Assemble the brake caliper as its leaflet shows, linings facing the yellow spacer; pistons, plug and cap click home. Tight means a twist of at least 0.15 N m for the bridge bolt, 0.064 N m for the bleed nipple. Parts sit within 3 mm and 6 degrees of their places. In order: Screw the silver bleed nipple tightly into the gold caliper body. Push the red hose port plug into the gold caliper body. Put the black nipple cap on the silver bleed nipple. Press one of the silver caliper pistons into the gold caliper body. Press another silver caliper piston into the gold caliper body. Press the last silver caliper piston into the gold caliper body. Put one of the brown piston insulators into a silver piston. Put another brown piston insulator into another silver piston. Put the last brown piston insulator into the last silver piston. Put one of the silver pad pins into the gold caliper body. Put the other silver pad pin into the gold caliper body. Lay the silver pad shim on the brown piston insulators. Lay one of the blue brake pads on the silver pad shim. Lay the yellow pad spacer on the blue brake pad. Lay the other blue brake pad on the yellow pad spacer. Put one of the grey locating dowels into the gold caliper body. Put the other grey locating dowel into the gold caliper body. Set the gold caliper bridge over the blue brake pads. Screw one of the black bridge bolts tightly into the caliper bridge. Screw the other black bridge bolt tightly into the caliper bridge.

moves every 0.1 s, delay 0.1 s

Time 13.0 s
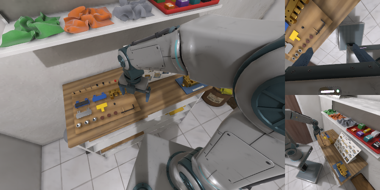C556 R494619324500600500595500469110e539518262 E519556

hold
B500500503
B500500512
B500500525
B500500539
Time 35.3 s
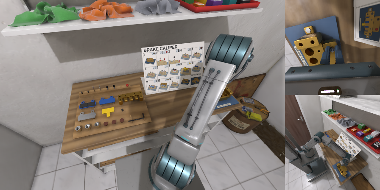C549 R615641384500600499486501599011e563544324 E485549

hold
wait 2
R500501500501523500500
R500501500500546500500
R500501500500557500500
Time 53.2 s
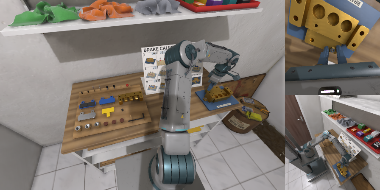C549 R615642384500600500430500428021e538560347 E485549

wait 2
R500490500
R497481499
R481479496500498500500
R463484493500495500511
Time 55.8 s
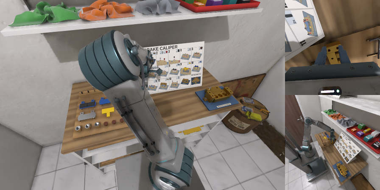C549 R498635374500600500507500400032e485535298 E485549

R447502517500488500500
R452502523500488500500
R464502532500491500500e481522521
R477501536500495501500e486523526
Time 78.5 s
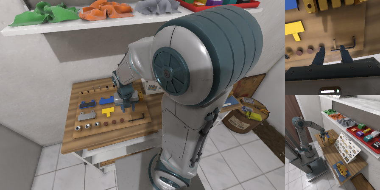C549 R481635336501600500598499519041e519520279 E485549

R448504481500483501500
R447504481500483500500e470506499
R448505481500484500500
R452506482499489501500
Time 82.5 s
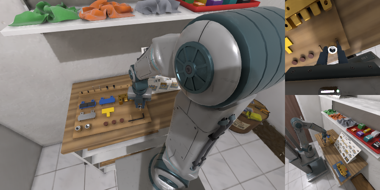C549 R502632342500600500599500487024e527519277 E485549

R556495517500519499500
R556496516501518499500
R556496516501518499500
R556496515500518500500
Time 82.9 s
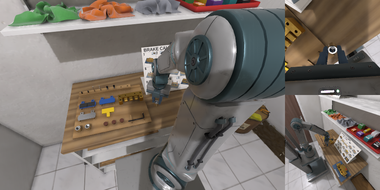C549 R528630349500600500591500459024e530519278 E485549

R556496515500518500500
R556497515500518499500e483503524
R556497514500518499500
R556497514500518499500
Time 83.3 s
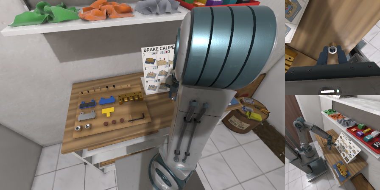C549 R549629354500600500579500439024e526520284 E485549

R558497513500518499500
R558497513501518499500
R557497512500518500500
R557498512500518500500
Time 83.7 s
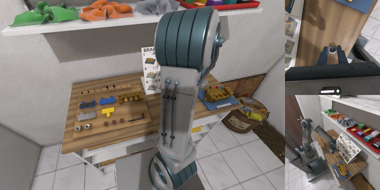C549 R572628359500600500561500421024e522524300 E485549

R557498512500518500500
R557499511501518499500e517522541
R557500510501518499500
R556502510500516499500
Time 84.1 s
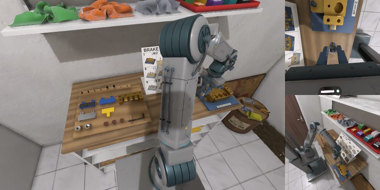C549 R596627364500600500538500408024e527532317 E485549

R553504509500510500500
R547508507
R532513504
R516515502
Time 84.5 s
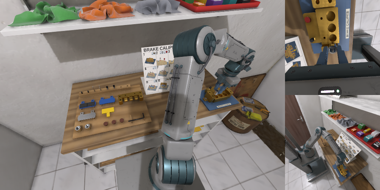C549 R617629367500600499526499404024e540542330 E485549

R505510501
hold
hold
hold
hold
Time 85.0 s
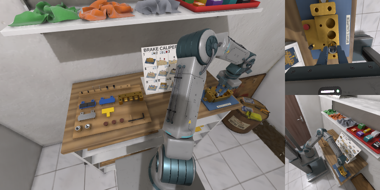C549 R619633367500600500527500404024e544545333 E485549

R500500500
R499502500
R499504499
R499505499
R500505500
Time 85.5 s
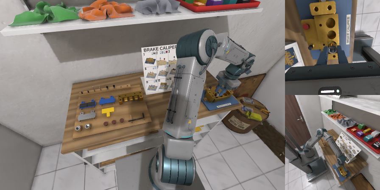C549 R619634367500600500527500404024e544545333 E485549

R500506500
R500506500
R500506499
R500505500
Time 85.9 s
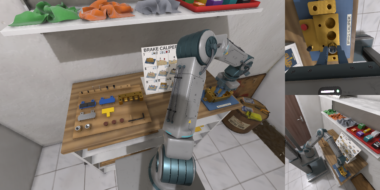C549 R619636367500600500527500404024e544546334 E485549

R500506500
R500506500
R500506500
hold
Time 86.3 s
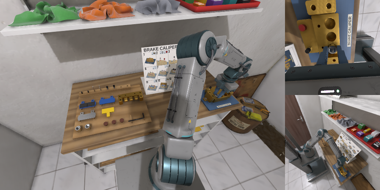C549 R619639367500600500527500404024e544547334 E485549

hold
hold
R500502500
R500505500
R500506500
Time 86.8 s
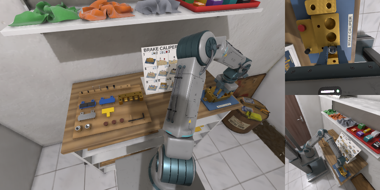C549 R619640367500600500527500404024e545547335 E485549

R500506500
R500508500
R499510500
R499510500
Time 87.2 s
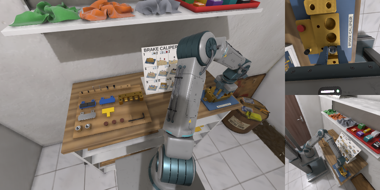C549 R619641368500600500527500404024e545547335 E485549

hold
R500506500
R500503500
R500500500
R500497500e497501502
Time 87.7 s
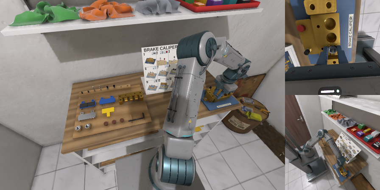C549 R619641367500600500527500404024e545547335 E485549

hold
hold
hold
R500498500
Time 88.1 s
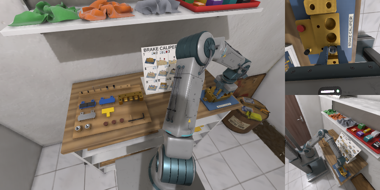C549 R619641367500600500527500404024e544548335 E485549

R500500500500500499510
hold
hold
hold
hold
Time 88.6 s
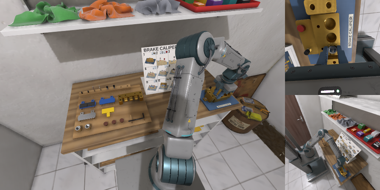C549 R619641367501600500527500404024e544548336 E485549

hold
hold
hold
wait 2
R500496499
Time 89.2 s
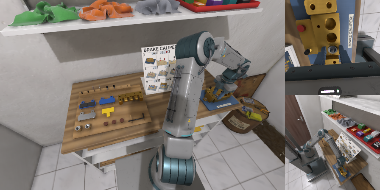C549 R619641367501600500527500404034e544548336 E485549

R498492499
R490484498
R478480497500499500507
R463482494500493500500
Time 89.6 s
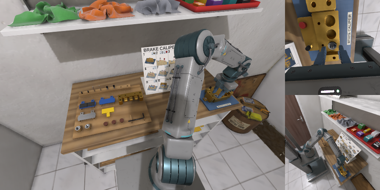C549 R615635367501600500527500404034e540544332 E485549

R451488492499488500500
R445493491499484501500
R444495490500483501500
R444496489500483500500e474478463
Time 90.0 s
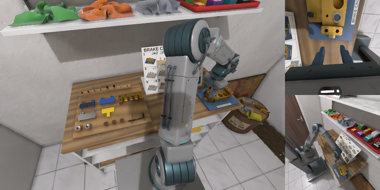C549 R596632364501600500544499410041e531536323 E485549

R443497489500483500500
R443499489499483500500
R445499488499484501500
R444499488500484501500
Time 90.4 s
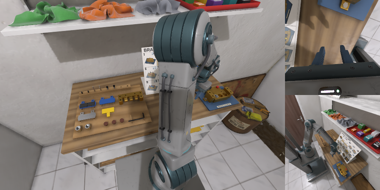C549 R573631359501600500564499423041e522527307 E485549

R444499488500483500500
R444500487500483500500
R445500487499483500500
R444500487499483501500
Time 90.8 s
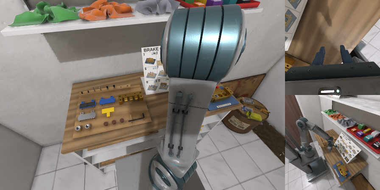C549 R550631354501600500580499441041e523521289 E485549

R444500487500483501500
R445500486500484501500
R445500485500484500500
R445501485500483500500
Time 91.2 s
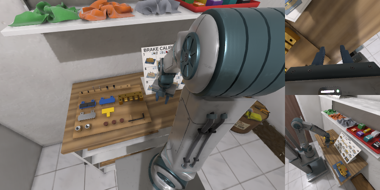C549 R527631349501600500592499461041e528520279 E485549

R444501485500483501500
R445501485499483501500
R445501485499483501500
R445501484500483501500
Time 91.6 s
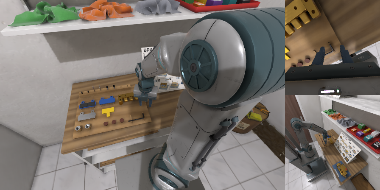C549 R504632343501600500599499485041e528519277 E485549

R445501484500484501500
R446502483500484500500
R445503483499483500500
R445503483500483501500
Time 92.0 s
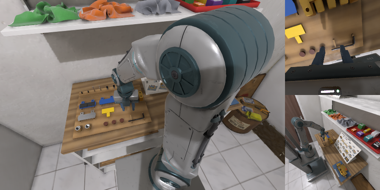C549 R481632336501600501600499509041e521520278 E485549

R446503483500483501500e471505500
R446504482500483500500
R446504481500483500500
R447506482500484501500
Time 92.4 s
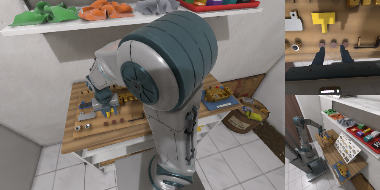C549 R459634329501600501594499533041e509522279 E485549

R448507482499486501500
R451509482499491500500
R456510484
R468511488500499501500
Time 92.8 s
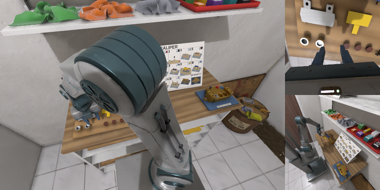C549 R438637321501600500588499548041e496526279 E485549

R480511492
R491507497
R497502499
hold
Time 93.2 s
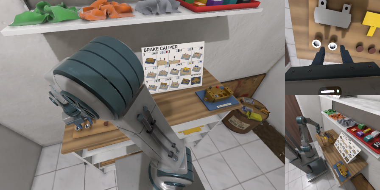C549 R430640319501600500587499549041e488529279 E485549

hold
hold
R501506501
R501512502
R500512502
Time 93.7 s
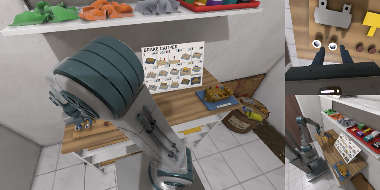C549 R430641319500600500587500549041e488529279 E485549

R500508501
hold
hold
hold
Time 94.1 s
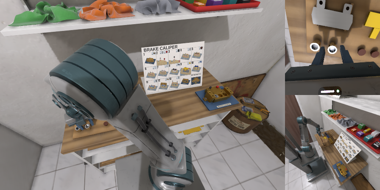C549 R430645319500600500587500549041e486530280 E485549

R500500500500500500460
hold
hold
hold
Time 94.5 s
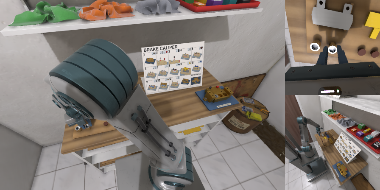C549 R430645319500600500587499549024e486530280 E485549

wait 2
R500499500
R502497500
R509491503
R518486507500501500500
R532484512500506500500
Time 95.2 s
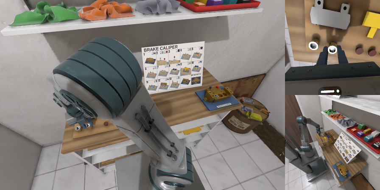C549 R432642320500600500587500549024e487530280 E485549

R544485516500510500500
R551487518500514500500
R553489518500515500500
R553491518500516499500
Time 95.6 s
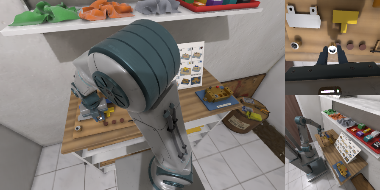C549 R453636327500600500595500532024e504523280 E485549

R553491518500516499500
R554492518500516499500
R554493518500516500500
R554494517500516500500
